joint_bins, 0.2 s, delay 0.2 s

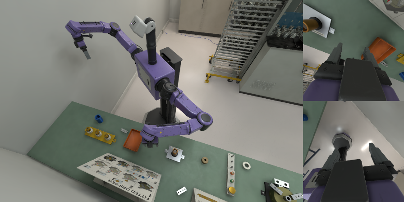R joints 156 56 51 86 0 -145 82, 451 -374 390, 0 0 -100, 0 -100 0, 94. L joints 110 109 78 128 -47 -124 122, 330 446 120, 0 0 -100, 85 -52 0, 68. Torso joints 747. Base. Camera 416 728 1021, -24 -53 -81, -87 49 -7

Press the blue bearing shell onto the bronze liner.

128 128 128 128 128 128 128 255 127 96 125 128 126 143 142 200 128 128 128 128
